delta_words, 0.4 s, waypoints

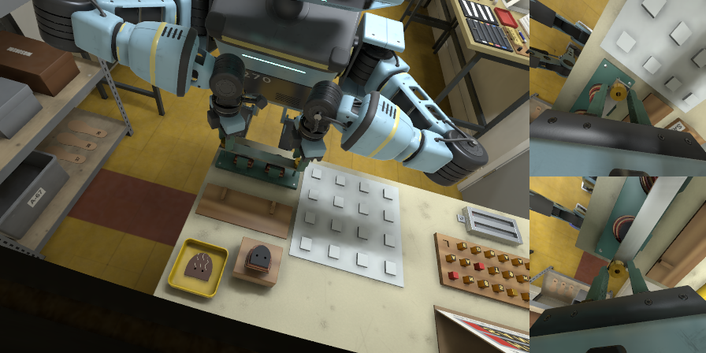R -23 569 469, 0 100 0, 47 0 -88, 34. L 181 568 421, 2 100 0, 18 -1 -98, 35. Base. Camera 650, 13 84 53, 99 -15 0

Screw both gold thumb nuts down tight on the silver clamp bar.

R left 1 ccw 3 open 2 L right 0 ccw 3 B500500500
